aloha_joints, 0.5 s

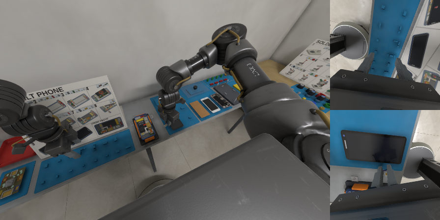R joints 101 26 -116 121 -67 -2 73, 434 -186 36, 0 0 -100, -94 -35 0, 12. L joints 112 36 -115 127 -70 7 91, 429 240 105, 0 0 -100, 100 3 0, 60. Torso joints 635. Base. Camera 121 -31 564, 59 -26 -77, -40 -92 0
[1.947, 0.623, -2.005, 2.221, -1.223, 0.119, 1.580, 0.54, 1.768, 0.448, -2.025, 2.115, -1.171, -0.032, 1.267, 0.11, 0.635, 0.000, 0.000, 0.000]

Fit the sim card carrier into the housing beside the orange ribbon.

[1.947, 0.624, -2.004, 2.221, -1.223, 0.120, 1.579, 0.54, 1.751, 0.301, -1.984, 2.056, -1.173, -0.014, 1.408, 0.09, 0.634, 0.000, 0.000, 0.000]
